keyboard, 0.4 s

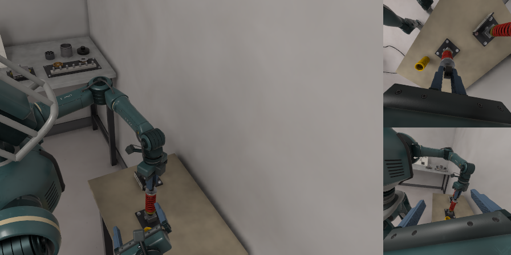R -67 747 534, -30 19 93, 83 -43 36, 110. L -52 931 822, 0 100 0, 54 0 84, 19. Base. Camera 1143, 6 63 78, 100 -10 0

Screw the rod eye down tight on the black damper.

L> s1 e1 z24
